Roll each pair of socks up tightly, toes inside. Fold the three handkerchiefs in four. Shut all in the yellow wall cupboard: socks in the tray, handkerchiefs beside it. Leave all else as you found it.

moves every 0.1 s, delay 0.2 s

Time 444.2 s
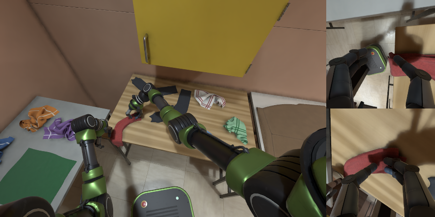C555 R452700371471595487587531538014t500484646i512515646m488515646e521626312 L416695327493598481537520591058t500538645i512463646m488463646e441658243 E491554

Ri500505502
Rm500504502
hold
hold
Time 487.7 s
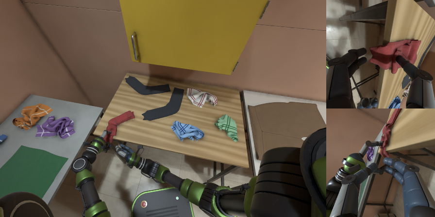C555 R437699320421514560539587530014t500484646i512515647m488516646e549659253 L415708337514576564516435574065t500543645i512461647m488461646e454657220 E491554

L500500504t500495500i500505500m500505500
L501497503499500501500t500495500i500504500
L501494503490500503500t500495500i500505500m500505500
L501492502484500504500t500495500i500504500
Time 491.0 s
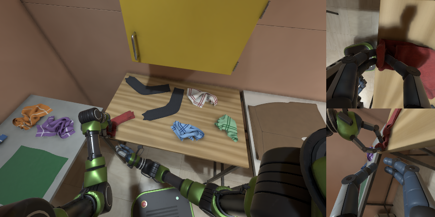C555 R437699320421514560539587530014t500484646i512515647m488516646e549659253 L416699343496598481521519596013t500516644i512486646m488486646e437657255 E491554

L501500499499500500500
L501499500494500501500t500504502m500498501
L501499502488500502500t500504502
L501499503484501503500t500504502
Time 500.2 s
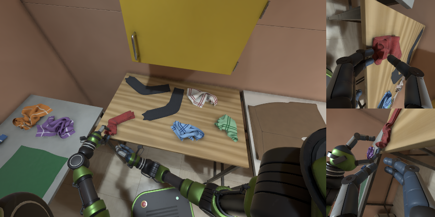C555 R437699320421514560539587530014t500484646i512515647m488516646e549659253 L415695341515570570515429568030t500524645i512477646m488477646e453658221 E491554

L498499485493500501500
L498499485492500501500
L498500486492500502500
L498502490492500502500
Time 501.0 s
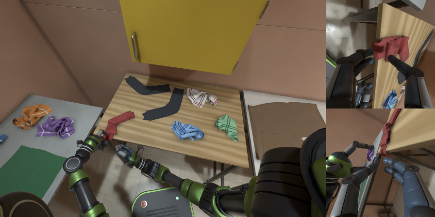C555 R437699320421514560539587530014t500484646i512515647m488516646e549659253 L414696334513579560517439577031t500524645i512477646m488477647e456657218 E491554

L501508499491500502500t500502500i500498500m500498500
L501505502493500501500
L502502505495500501500
L502500507
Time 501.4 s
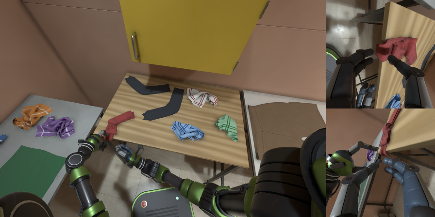C555 R437699320421514560539587530014t500484646i512515647m488516646e549659253 L414699333511585551518448583032t500525645i512476646m488476647e454657219 E491554

L502499508498500501500t500502500i500498500m500498500
L502499507498500501500
L502499506497500501500
L502500506497500501500
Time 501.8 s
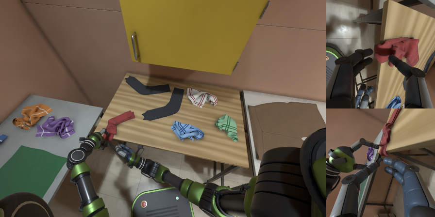C555 R437699320421514560539587530014t500484646i512515647m488516646e549659253 L414700335511587548519451585036t500527645i512474646m488474647e452658221 E491554

L502500506497500501500t500503500i500497500m500497500
L502500505497500501500
L502500505497500500500t500502500m500498500
L502500504496500501500
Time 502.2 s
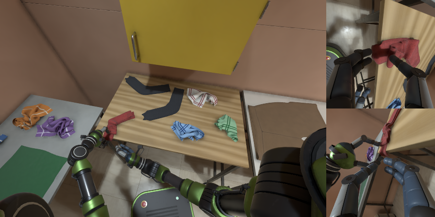C555 R437699320421514560539587530014t500484646i512515647m488516646e549659253 L414700338510589545519454587040t500529645i512472646m488472647e450658223 E491554

L502501504495500501500
L501502503494500501500
L501503502494500501500t500502500i500498500m500498500
L501503502494500501500
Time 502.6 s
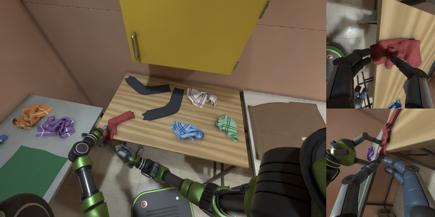C555 R437699320421514560539587530014t500484646i512515647m488516646e549659253 L415700339509591540520459589043t500530645i512471646m488471647e449658225 E491554

L501503502494500502500i500499500
hold
L501501501497500501500
hold
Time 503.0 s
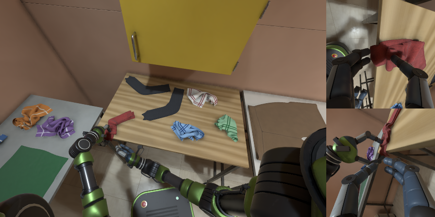C555 R437699320421514560539587530014t500484646i512515647m488516646e549659253 L415702340508594534520465592046t500532645i512469646m488469647e447659228 E491554

hold
hold
L500501498505500499500t500503500i500497500m500497500
L499504497510500498500t500504500i500496500m500496500
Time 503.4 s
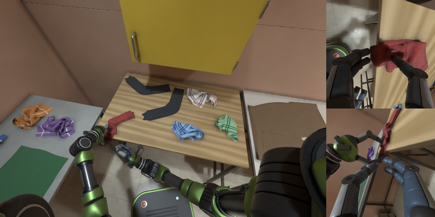C555 R437699320421514560539587530014t500484646i512515647m488516646e549659253 L415702340507594532520467592046t500532645i512469646m488469647e446659229 E491554

L499507495513500497500t500506500i500494500m500494500
L499508495514500497500t500503500i500496500m500496500
L499508495515500497500t500506500i500494500m500494500
L499507496515500497500t500502500i500498500m500498500
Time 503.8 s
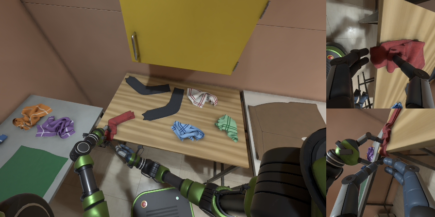C555 R437699320421514560539587530014t500484646i512515647m488516646e549659253 L415704340510591541520458588055t500537645i512465646m488465647e448659226 E491554

L499506498515500497500
L500504500515500497500t500497500i500503500m500503500
L501504502515500497500t500496500
L501502503514500497500t500497500i500503500m500503500
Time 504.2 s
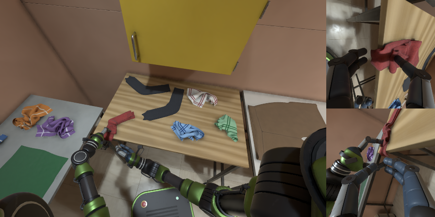C555 R437699320421514560539587530014t500484646i512515647m488516646e549659253 L414706339513582556518443580061t500539645i512462646m488462647e451658223 E491554

L501499503505500499500t500497500
L501496502495500501500t500493499i500505500m500506499
L501493502487500503500t500499500i500501500m500501500
L501492502483500504500t500495499i500504499m500505499
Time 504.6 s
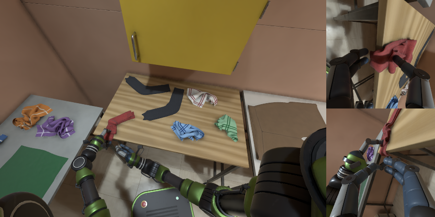C555 R437699320421514560539587530014t500484646i512515647m488516646e549659253 L415706340515574565516433573054t500536645i512465646m488465647e452658222 E491554

L501492502482499504500t500498500i500503500m500503500
L501492502482499504500t500497500
L500492502482500504500t500498501i500502501m500502501
L500492502482500504500t500498500i500501500m500501500
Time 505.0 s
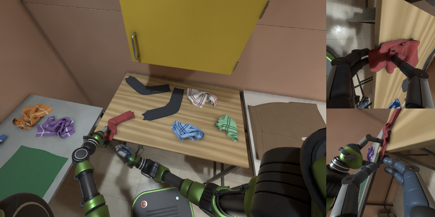C555 R437699320421514560539587530014t500484646i512515647m488516646e549659253 L415704341512586550519448584046t500532645i512469646m488469646e450658224 E491554

L500493501482500504500t500494499i500505499m500505499
L501493501482500504500t500498500i500502500m500501500
L501493501482500504500t500497500i500503500m500503500
L501493502483500504500t500498501
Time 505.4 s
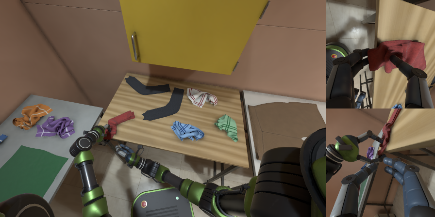C555 R437699320421514560539587530014t500484646i512515647m488516646e549659253 L415702341508594532521467592039t500528645i512472646m488472646e446659229 E491554

L501494503485499504500t500499500i500501500m500501500
L501495503488499503500t500495499i500504499m500504499
L501496503490500502500t500496500i500504500m500505500
L501496503492500502500t500496500
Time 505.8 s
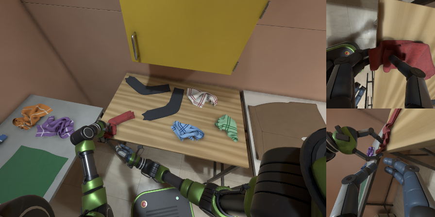C555 R437699320421514560539587530014t500484646i512515647m488516646e549659253 L415701342503599514521486597036t500527645i512473646m488474646e442659237 E491554

L502497503492500502500t500497501i500503501m500504501
L502497503492500502500t500496500i500504500m500504500
L502497504492500502500i500504500
L502497503493500501500i500502499
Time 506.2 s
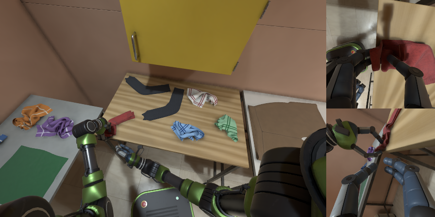C555 R437699320421514560539587530014t500484646i512515647m488516646e549659253 L415700343501600504521496598027t500522645i512477647m488479647e440659242 E491554

L501497501501500500500t500494498i500504499m500505499
L500496500510500498500t500499500i500501500m500501500
L500495498517500496500t500495499i500504500m500504499
L500494497520500496500t500504501i500498501m500497501
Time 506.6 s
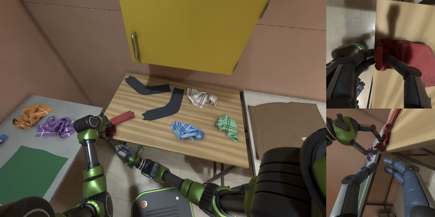C555 R437699320421514560539587530014t500484646i512515647m488516646e549659253 L415699344500600499521501598018t500517644i512481646m488483646e439658247 E491554

L500494497521500495500
L500495498521500496500
L500495498521500496500m500498500
L501495498520500496500t500503500i500497500m500497500
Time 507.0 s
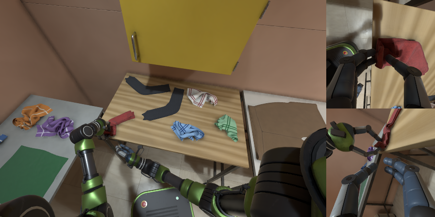C555 R437699320421514560539587530014t500484646i512515647m488516646e549659253 L415697344505598521521478595022t500520645i512481647m488481647e442659238 E491554

L500494498516500497500t500503500m500497500
L500492500511500498500t500504500i500496500m500496500
L501492501506500499500
L501492502504500499500
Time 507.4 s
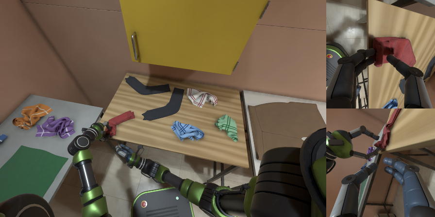C555 R437699320421514560539587530014t500484646i512515647m488516646e549659253 L415696344509591541520458589028t500523645i512478647m488478647e446659229 E491554

L501495501503500499500
hold
hold
hold
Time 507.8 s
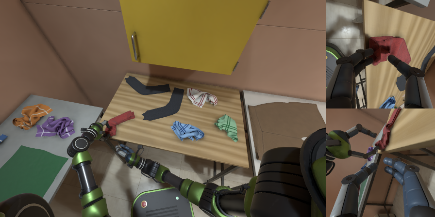C555 R437699320421514560539587530014t500484646i512515647m488516646e549659253 L416694345510589545519453586032t500525645i512476647m488476647e447659228 E491554

L500500497504500499500i500501500m500501500
L499501495508500498500t500497499i500503499m500503499
L499501493512500498500t500497500i500504500m500504500
L499501493513500497500i500502499m500502499
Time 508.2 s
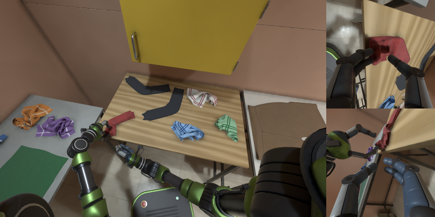C555 R437699320421514560539587530014t500484646i512515647m488516646e549659253 L415694344511587547519451585032t500525645i512476647m488476647e447659228 E491554

L499501493514500497500t500494499i500505499m500505499
L499502493514500497500t500496500i500504500m500504500
L499502493514500497500t500496501
L499502493512500498500t500498501i500503501m500503501
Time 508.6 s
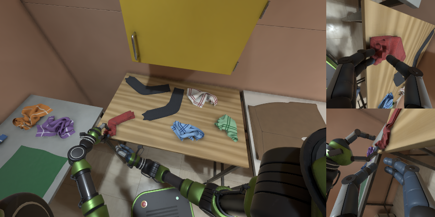C555 R437699320421514560539587530014t500484646i512515647m488516646e549659253 L415694343514579560517439577023t500520645i512480646m488481646e450658223 E491554

L500502496502500500500t500498500i500501500m500502500
L501502498491500502500t500499500i500502500
L501501501482500504500
L501501502479500505500t500498500i500503500m500503500
